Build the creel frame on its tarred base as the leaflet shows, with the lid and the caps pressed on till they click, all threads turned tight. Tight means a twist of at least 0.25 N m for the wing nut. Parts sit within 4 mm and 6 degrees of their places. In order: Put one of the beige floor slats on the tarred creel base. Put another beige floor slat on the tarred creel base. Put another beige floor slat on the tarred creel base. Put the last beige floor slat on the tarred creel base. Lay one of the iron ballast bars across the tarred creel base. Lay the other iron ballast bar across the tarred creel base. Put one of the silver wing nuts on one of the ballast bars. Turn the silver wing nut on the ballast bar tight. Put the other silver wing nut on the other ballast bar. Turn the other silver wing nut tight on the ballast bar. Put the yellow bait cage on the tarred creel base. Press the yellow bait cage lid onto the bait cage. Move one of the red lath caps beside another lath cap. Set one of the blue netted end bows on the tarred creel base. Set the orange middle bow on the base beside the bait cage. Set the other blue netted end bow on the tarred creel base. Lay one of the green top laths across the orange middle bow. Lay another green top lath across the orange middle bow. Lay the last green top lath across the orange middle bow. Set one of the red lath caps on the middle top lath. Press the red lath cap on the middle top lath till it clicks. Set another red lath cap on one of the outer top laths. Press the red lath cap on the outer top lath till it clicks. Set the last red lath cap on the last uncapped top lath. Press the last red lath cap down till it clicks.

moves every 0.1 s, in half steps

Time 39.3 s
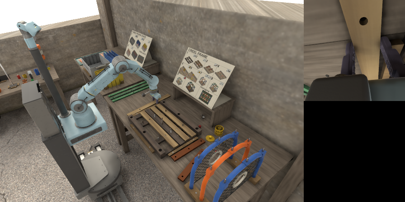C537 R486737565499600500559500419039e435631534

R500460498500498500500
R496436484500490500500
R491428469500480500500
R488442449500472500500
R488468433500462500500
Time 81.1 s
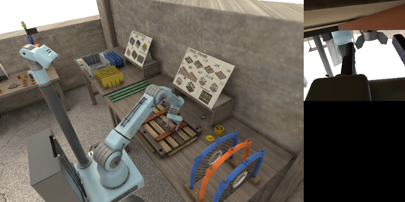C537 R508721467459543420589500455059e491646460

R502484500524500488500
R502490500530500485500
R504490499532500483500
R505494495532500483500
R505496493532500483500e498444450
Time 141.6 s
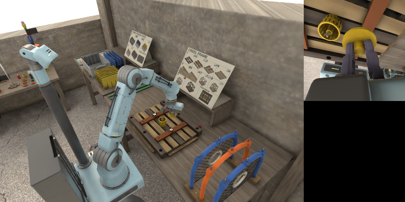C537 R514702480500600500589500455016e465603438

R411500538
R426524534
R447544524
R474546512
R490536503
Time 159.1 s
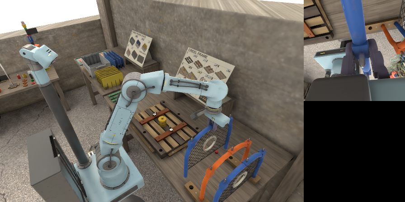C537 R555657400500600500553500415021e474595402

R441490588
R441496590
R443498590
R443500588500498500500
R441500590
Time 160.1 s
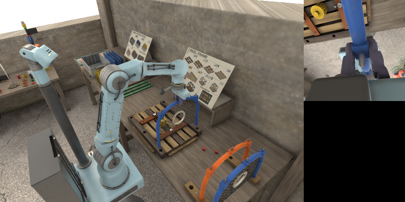C537 R521656452500600500554500416021e454589410

R442496586
R443494588498498500500
R443492588
R441494590
R443492590
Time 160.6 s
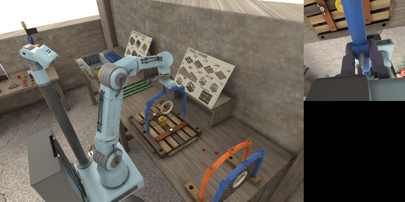C537 R506654477500600499554499416021e451590417

R445490587
R443492588
R441492588
R443492588
R443490588
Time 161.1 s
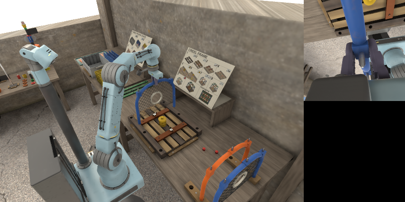C537 R490652502500600500554500416021e451595429

R443492588
R444496585
R444502585
R449520579
R463536560
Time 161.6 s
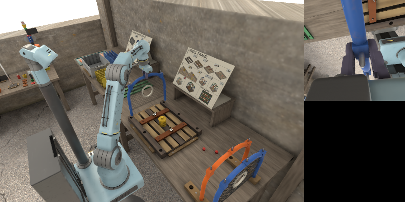C537 R476653523500600499555499416021e449604447

R481538531
R493534509
R498520500
hold
hold
R502498498
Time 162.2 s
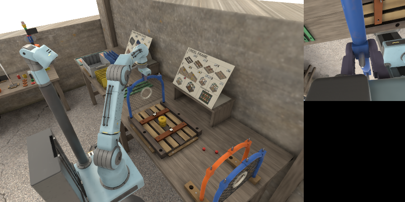C537 R473660528500600500555500416021e448606450

hold
R502506500502500500500
R500512502
R500516502
R500522502
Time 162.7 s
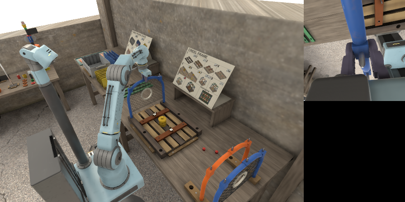C537 R474663528500600501555501416021e449606450

R500530500
R502534500e495502505
R500532500
R500528500
R502516498
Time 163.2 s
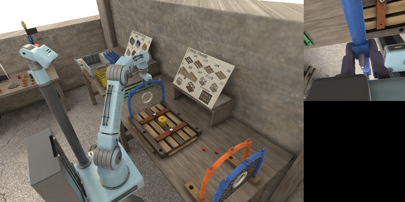C537 R474671528500600501555501416021e448607451

hold
hold
hold
R500500502500500500517
R498500502
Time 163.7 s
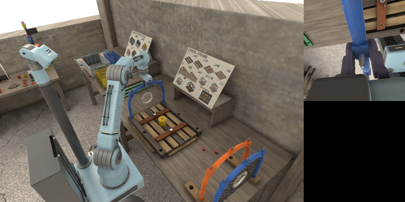C537 R474672528500600501554501416023e448607451

R497500505
R495500505
hold
R498500502
hold
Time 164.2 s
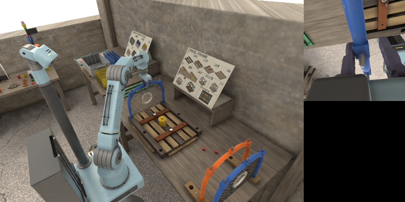C537 R473672529500600501555501416038e448607452

hold
hold
hold
hold
hold
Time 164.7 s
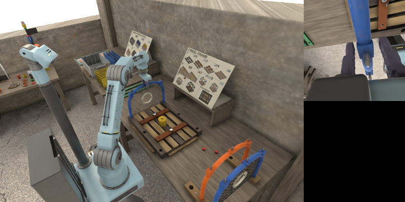C537 R473672529500600501555501416038e448607452

hold
R500484500
R502462498
R502436498
R507422491
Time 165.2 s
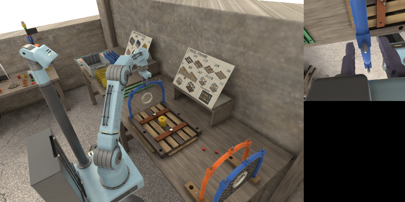C537 R474664529500600501554501416038e448607451

R523432464
R543452435
R556472417
R558488414
R558496414
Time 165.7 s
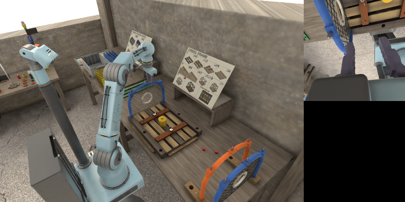C537 R485652511500600501555501416038e450598437

R558500414
R559502412
R559502410
R559502410
R560502414
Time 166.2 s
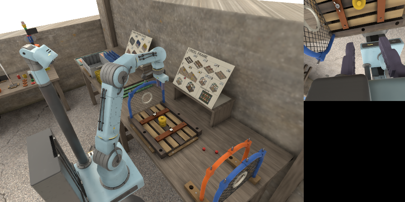C537 R501653487500600501555501416038e451592422

R558500414
R558500414
R559500412
R559500412
R559498412
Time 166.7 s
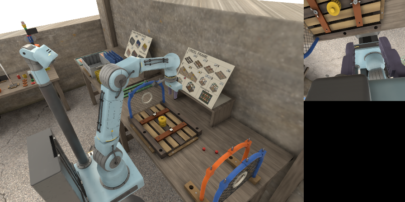C537 R517653463500600501555501416038e453589413

R559498412
R558500414
R558498414
R559496412
R559496412
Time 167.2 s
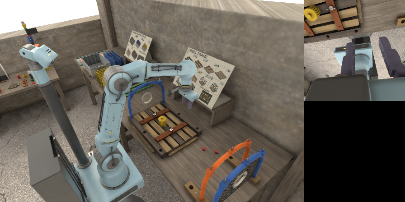C537 R533652438500600501554501416038e458590407

R558496414
R558494414
R557494412
R557494412
R559494412
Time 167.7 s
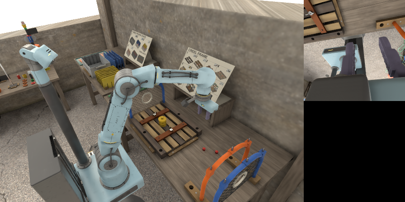C537 R548651414500600501554501416038e468593404

R559494412
R560496414
R560498414
R559502412
R556508415
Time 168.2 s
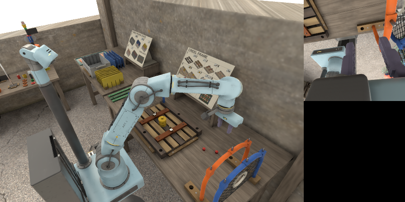C537 R563650392499600500555501416038e484600397

R547524426
R538540444e540530484
R521542468
R507536491
R500520500
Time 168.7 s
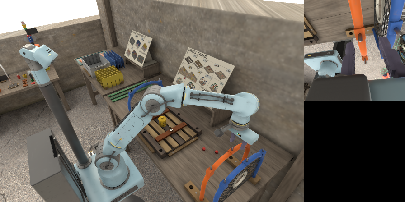C537 R573659376499600500554501416038e493607393

hold
hold
hold
R494514501
R490528502500502498500
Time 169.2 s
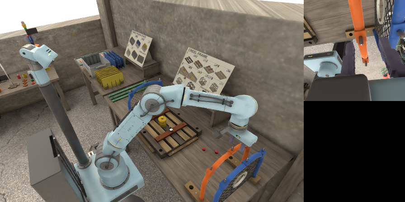C537 R572662377500600500554500416038e493606393

R488536502
R490540500
R496540499
R498536500
R500532500
